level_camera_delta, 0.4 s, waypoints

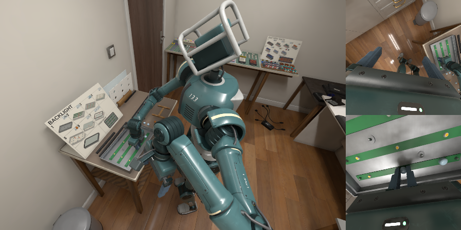R -178 860 590, 0 100 0, 38 0 92, 16. L -36 498 229, -20 97 -12, -50 0 86, 110. Base. Camera 884, 4 69 72, 100 -5 0

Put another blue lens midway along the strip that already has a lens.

R500505500500500500497 L500500500 B500500500
